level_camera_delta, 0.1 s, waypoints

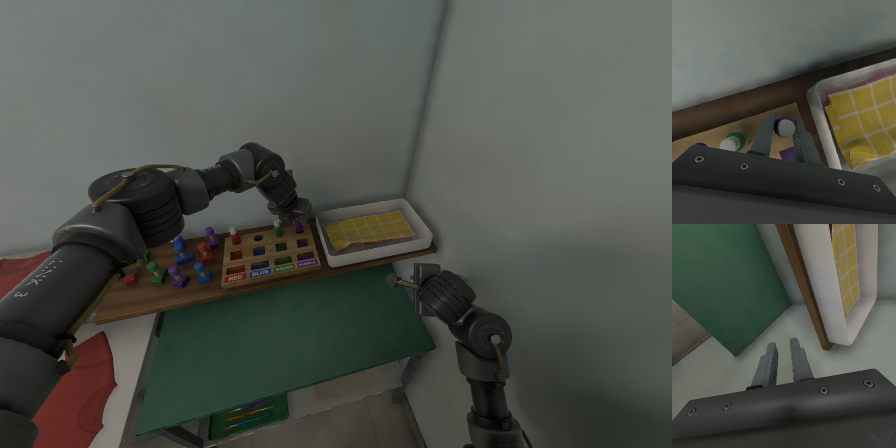R 206 559 399, 4 74 67, 4 -67 74, 18. L -119 528 617, 12 89 44, 97 0 -26, 26. Base. Head 0 41. Camera 1643, 0 66 75, 100 0 0

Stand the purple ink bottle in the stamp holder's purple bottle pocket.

R500500500500500500501 L500502500500500500494 B500500500 E501498
